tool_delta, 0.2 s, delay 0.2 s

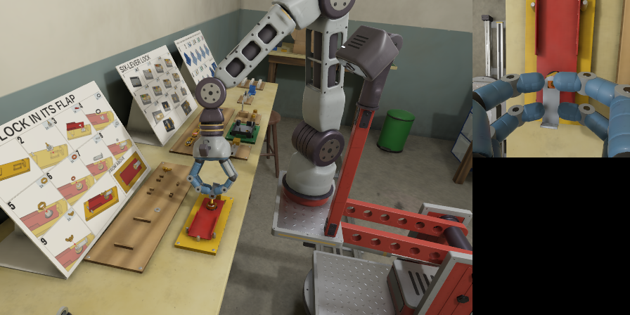R -22 484 659, 8 93 -36, -98 13 13, 7, tips 18 -13 129, 18 10 129, -18 14 130, -18 -15 131. Base. Camera 539, 4 49 87, 100 -8 0

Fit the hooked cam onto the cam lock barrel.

R496501507505509503499t500500500i500500500m500496498r500505497 B500500500
